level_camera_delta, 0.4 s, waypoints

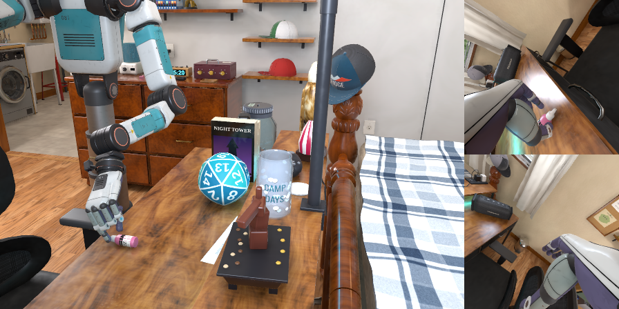R -597 45 794, 0 100 0, -25 0 -97, 93, tips 15 -10 122, 21 103 119, 4 105 123, -13 105 119, -28 101 98. L -280 483 796, 33 94 -9, 28 0 96, 15, tips 15 -25 122, 15 -73 123, 7 -36 87, -9 -31 78, -18 -32 70. Camera 515, 0 34 94, 100 0 0

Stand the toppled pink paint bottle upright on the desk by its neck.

R500500500 L499519499500500500494t500495500i500503500m500500500r500500500l500500500
